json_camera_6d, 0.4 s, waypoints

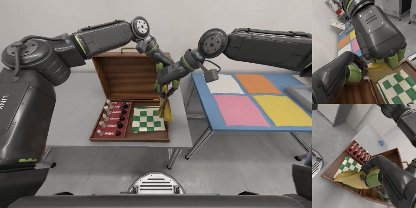R 42 -39 427, -1 58 82, -100 -2 0, 0, tips 15 41 123, 24 57 125, 6 56 124, -10 43 56, -22 42 51. L 41 -105 487, -1 73 69, -100 -1 0, 0, tips 17 -44 122, 24 -57 124, 6 -57 124, -10 -43 56, -22 -42 51. Base. Head 0 49. Camera 532, 0 -66 -75
{"right": {"position": [0.042, -0.039, 0.427], "rotation": [-0.014, 0.818, -0.575, -1.000, -0.016, 0.002], "gripper": 0.000, "thumb": [0.015, 0.041, 0.123], "index": [0.024, 0.057, 0.125], "middle": [0.006, 0.056, 0.124], "ring": [-0.010, 0.043, 0.056], "little": [-0.022, 0.042, 0.051]}, "left": {"position": [0.041, -0.105, 0.487], "rotation": [-0.008, 0.688, -0.726, -1.000, -0.010, 0.001], "gripper": 0.000, "thumb": [0.017, -0.044, 0.122], "index": [0.024, -0.057, 0.124], "middle": [0.006, -0.057, 0.124], "ring": [-0.010, -0.043, 0.056], "little": [-0.022, -0.042, 0.051]}, "base": [0.000, 0.000, 0.000], "head": [-0.001, 0.850]}

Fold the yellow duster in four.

{"right": {"position": [0.089, -0.026, 0.444], "rotation": [-0.013, 0.817, -0.576, -1.000, -0.010, 0.008], "gripper": 0.000, "thumb": [0.018, 0.061, 0.114], "index": [0.022, 0.046, 0.121], "middle": [0.006, 0.047, 0.119], "ring": [-0.010, 0.043, 0.055], "little": [-0.021, 0.042, 0.051]}, "left": {"position": [0.087, -0.092, 0.505], "rotation": [-0.007, 0.689, -0.725, -1.000, -0.008, 0.002], "gripper": 0.000, "thumb": [0.018, -0.061, 0.114], "index": [0.022, -0.047, 0.120], "middle": [0.006, -0.049, 0.120], "ring": [-0.011, -0.042, 0.056], "little": [-0.022, -0.042, 0.051]}, "base": [0.000, 0.000, 0.000], "head": [-0.001, 0.850]}
